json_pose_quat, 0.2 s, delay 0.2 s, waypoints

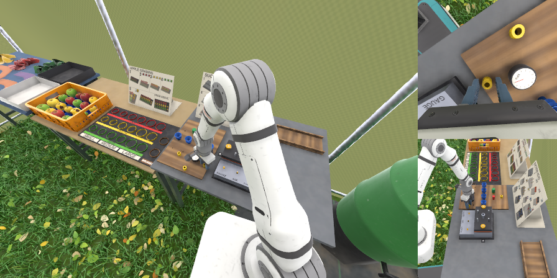R 392 315 28, 0 0 -100, 53 85 0, 33. Base. Camera -3 172 737, 62 19 -76, 29 -96 0
{"arm": {"position": [0.392, 0.315, 0.028], "rotation": [0.002, 0.276, 0.961, -0.002], "gripper": 0.033}, "base": [0.000, 0.000, 0.000]}

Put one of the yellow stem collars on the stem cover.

{"arm": {"position": [0.393, 0.315, 0.029], "gripper": 0.000}, "base": [-0.001, 0.000, 0.000]}
